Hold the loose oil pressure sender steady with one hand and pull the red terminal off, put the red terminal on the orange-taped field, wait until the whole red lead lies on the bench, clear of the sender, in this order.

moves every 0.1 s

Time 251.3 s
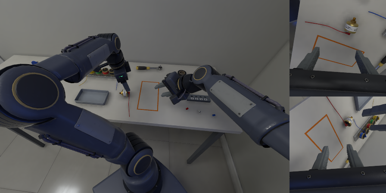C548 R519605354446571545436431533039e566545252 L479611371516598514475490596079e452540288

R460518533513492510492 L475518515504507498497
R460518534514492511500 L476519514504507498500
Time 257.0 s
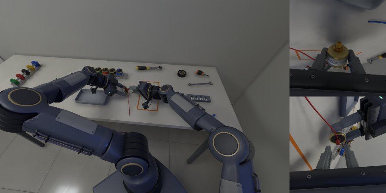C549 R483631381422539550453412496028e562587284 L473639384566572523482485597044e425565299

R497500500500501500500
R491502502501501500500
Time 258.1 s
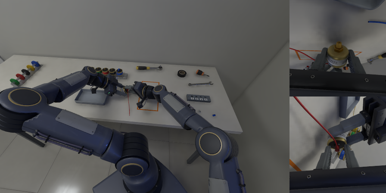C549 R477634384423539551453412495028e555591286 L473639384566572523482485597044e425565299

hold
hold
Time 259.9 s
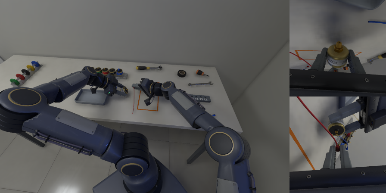C549 R486629385423539551453412495009e561588285 L473639384565572523482485597044e425565299

hold
hold
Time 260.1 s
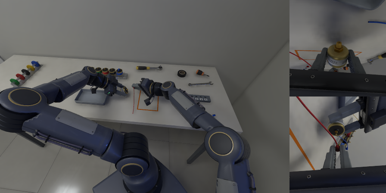C549 R486629385423539551453412495009e560588285 L473639384565572523482485597044e425565299

R505501500500501496500
R509503501501502491500 L500499499500500501500
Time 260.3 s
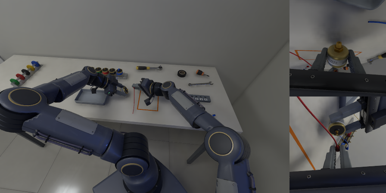C549 R487629385424540551451413496009e560587284 L473639384565572523482485597044e425565299

R512504501501503486500 L500501499500500506500
R514505501501504484500 L500502499499500512500
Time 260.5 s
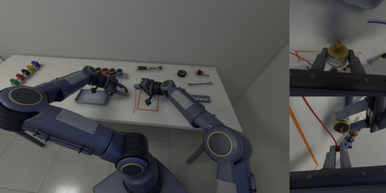C549 R488630386428545552445417496009e558584283 L473639384564573523483485597044e426563299

R515505502501504483500 L499502499499500514500
R516505502502504483500 L499503498499500514500
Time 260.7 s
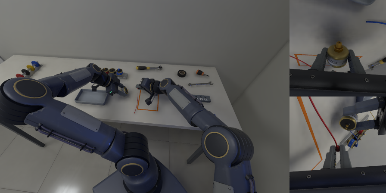C549 R492632387438555555432427497009e554580282 L473640384554581522485483597044e431558301

R516505502502504483500 L499503499499500514500
R516505502501504483500 L500502499499500513500
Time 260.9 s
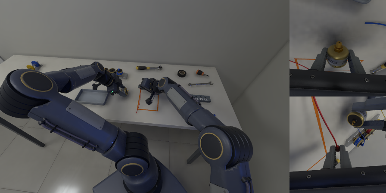C549 R496633387447562558423436498009e551577281 L473641384545587521487483598044e436553303

R516504502501503483500 L500503499499500512500
R516504501501503483500 L499503498499500512500
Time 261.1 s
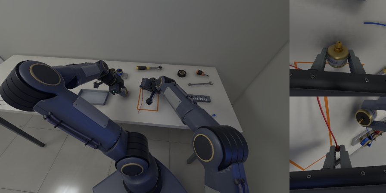C549 R499634388454566559417444499009e546575280 L473642384539590521488483598044e441549305

R516504502501504483500 L499504498499500511500
R516504502501504483500 L499504499499500509500
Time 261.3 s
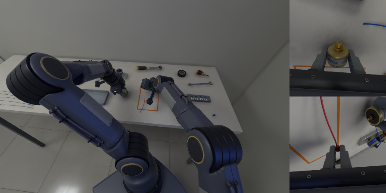C549 R502635389465571561411455501009e541574279 L472643384530593520490483598044e447546307

R516505502501504483500 L499502499500500505500
R516506502502504483500 L500499499500500502500
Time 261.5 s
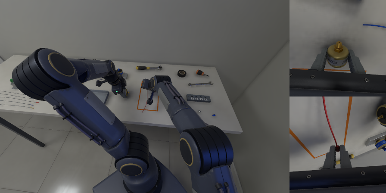C549 R507637390479575562405470504009e536574278 L472644384525595519491483598044e449544308

R515506503502503484500
R513508504501503486500
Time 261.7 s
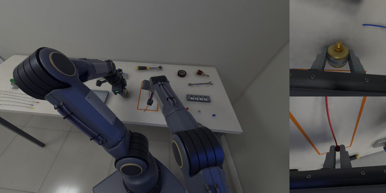C549 R509638390487576564402479505009e532576278 L472644384524595519491483598044e449544308

R509512505501503489500 L500499498
R505513505501502491500
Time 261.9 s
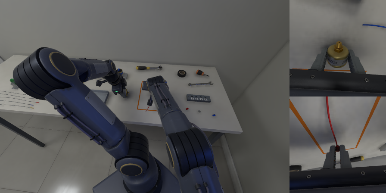C549 R512641392498576565401490508009e529579279 L472644384524595519491483598044e449544308

R504512505501501494500
R502510505501501496500 L500499499
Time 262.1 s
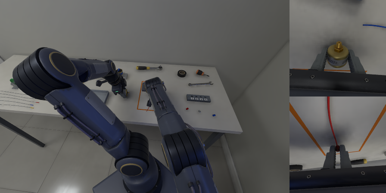C549 R513644393502576565400496509009e527583280 L472644384524595519491483598044e449544308

R501506502
hold
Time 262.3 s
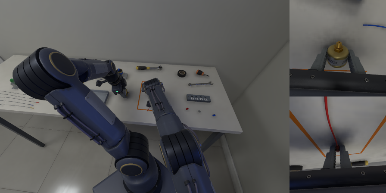C549 R513645394504576565400497509009e526585280 L472644384524595519491483598044e449544308

hold
hold
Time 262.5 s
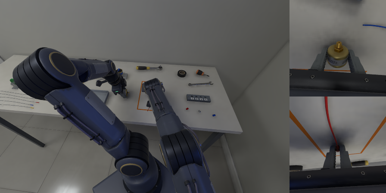C549 R513645394504576565400497509009e526585280 L472644384524595519491483598044e449544308

hold
R500500499500500500517 L500499499500500500521
hold
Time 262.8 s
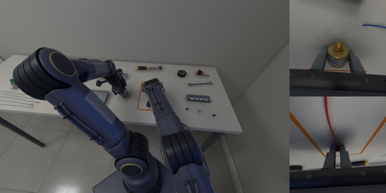C549 R513645394504576565400497509009e526585280 L472644384524595519491483598044e449544308

hold
hold
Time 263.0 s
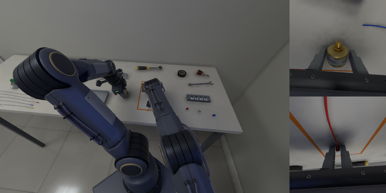C549 R513646394504576565400497509019e526585280 L472644384524595519491483598058e449544308

hold
hold
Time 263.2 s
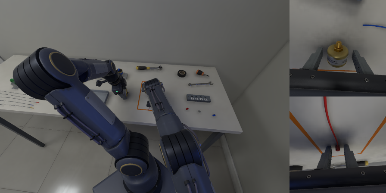C549 R513646394504576565400497509026e526585280 L472644384524595519491483598065e449544308

R500495495500500500505 L499495498500500500504
R500489490 L497487496e507494493
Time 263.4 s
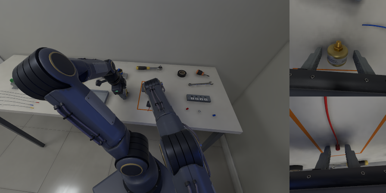C549 R513644393504576565400497509031e526584280 L472643384524595519491483598069e450544307

R499482485500500500511 L495477494500500500508e510491487
R499475481 L492468492e506491481
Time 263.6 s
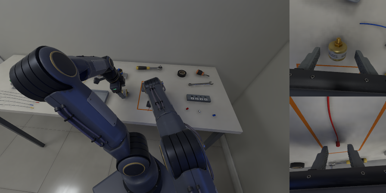C549 R513640390504576565400497509042e525579277 L470637383524595519491483598077e452542305

R498469478500500500517 L490463491500500500508e501494477
R498467478 L490462491
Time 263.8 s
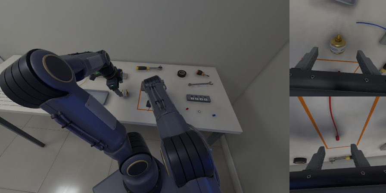C548 R513633385504576565400497509059e525571273 L468629381524595519491483598085e453540299

R497469480500500500514 L492465492500500500505
R498473483e496481484 L493470493
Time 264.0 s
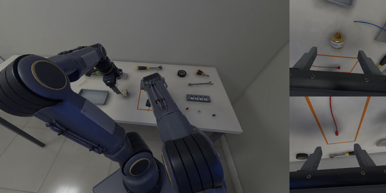C548 R512626381504576565400497509070e525565269 L466621380524595519491483598090e451540295

R499480488e496488488 L495479494
L498491497
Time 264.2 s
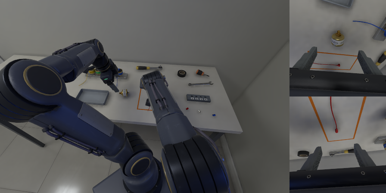C548 R512623379504576565400497509070e524562266 L465617379524595519491483598090e450541292

R500498499
hold
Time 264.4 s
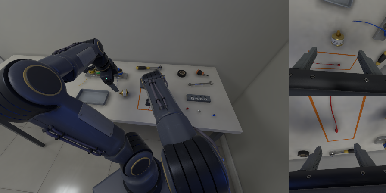C549 R512623379504576565400497509070e524562266 L465618379524595519491483598090e450541292

hold
hold
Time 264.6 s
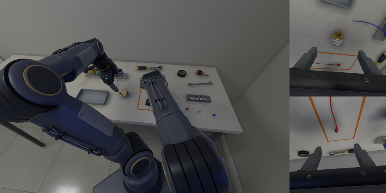C548 R512623379504576565400497509070e524562266 L465618379524595519491483598090e450541292

hold
hold
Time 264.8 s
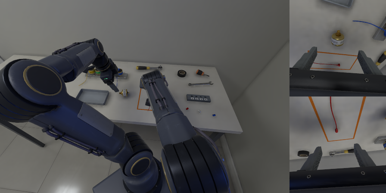C548 R512623379504576565400497509070e524562266 L465618379524595519491483598090e450541292

hold
hold
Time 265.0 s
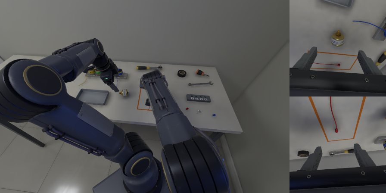C548 R512623379504576565400497509070e524562266 L465618379524595519491483598090e450541292

hold
hold
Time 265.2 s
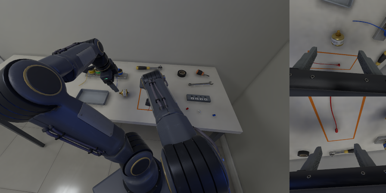C548 R512623379504576565400497509070e524562266 L465618379524595519491483598090e450541292

hold
hold
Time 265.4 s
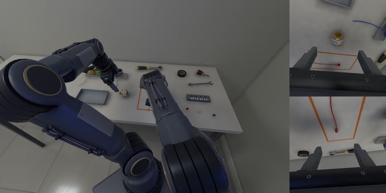C548 R512623379504576565400497509070e524562266 L465618379524595519491483598090e450541292

hold
hold
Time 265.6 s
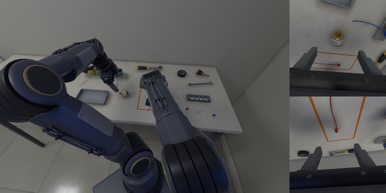C548 R512623379504576565400497509070e524562266 L465618379524595519491483598090e450541292

hold
hold
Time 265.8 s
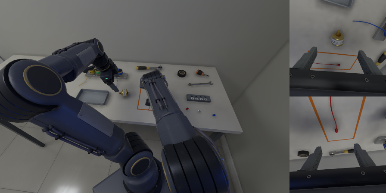C548 R512623379504576565400497509070e524562266 L465618379524595519491483598090e450541292

hold
hold
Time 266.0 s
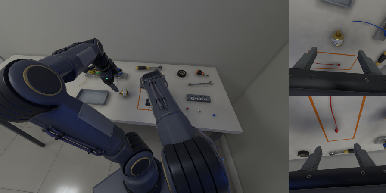C548 R512623379504576565400497509070e524562266 L465618379524595519491483598090e450541292

hold
hold
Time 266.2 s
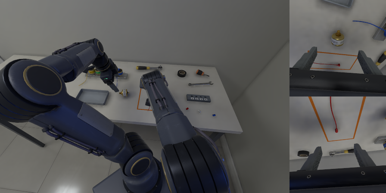C548 R512623379504576565400497509070e524562266 L465618379524595519491483598090e450541292

hold
hold
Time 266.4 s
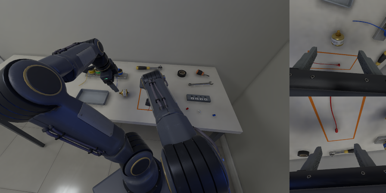C548 R512623379504576565400497509070e524562266 L465618379524595519491483598090e450541292

hold
hold
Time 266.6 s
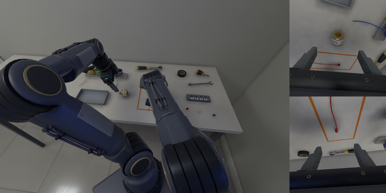C548 R512623379504576565400497509070e524562266 L465618379524595519491483598090e450541292

done
